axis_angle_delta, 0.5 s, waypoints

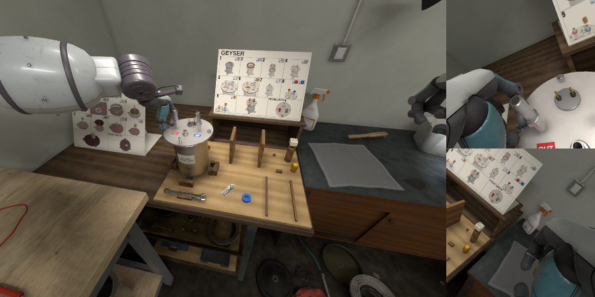R 637 -386 371, 0 1 -100, 98 19 0, 11, tips 24 36 133, 26 80 136, 9 54 93. L 734 331 228, 1 0 -100, -94 -35 0, 0, tips 14 -46 133, 37 -66 135, 9 -55 88. Base. Head 11 40. Camera 225 16 583, 76 14 -64, 19 -98 0

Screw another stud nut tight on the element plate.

right position: 0.1 0.0 0.0; gripper: 1.1; thumb: 0.0 0.0 0.0; middle: 0.0 0.0 -0.1
left position: 0.1 0.1 -0.1; gripper: 0.7; thumb: 1.1 0.8 -0.1; index: -1.1 -0.9 0.0; middle: 0.0 0.0 -0.1
base: 0.0 0.0 0.0
